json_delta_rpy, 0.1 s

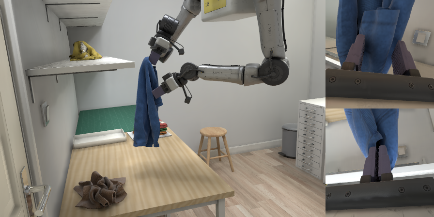R 339 -111 526, 50 0 -86, -1 100 0, 3. L 330 -78 388, 75 -43 -49, 50 87 0, 48. Base. Camera 592 1068 576, -23 -95 -22, -97 25 -6

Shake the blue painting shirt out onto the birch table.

{"right": {"grip": 0.00}, "left": {"grip": 0.41}}
